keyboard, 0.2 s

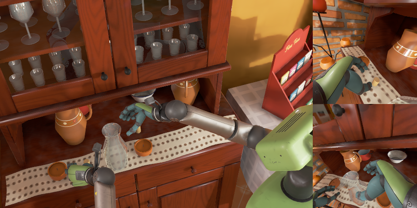R -149 1043 944, -72 65 -25, -32 0 95, 71, tips 15 4 125, 21 90 125, 4 90 125, -12 91 122, -27 92 108. L -323 1166 846, -5 70 71, 100 0 7, 39, tips 15 -20 124, 24 -74 125, 6 -74 125, -10 -40 66, -21 -39 60. Camera 1249, -3 71 71, 100 4 0

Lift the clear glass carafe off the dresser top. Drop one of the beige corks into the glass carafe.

R> a18 f17 s7 L> d2 f18 w18
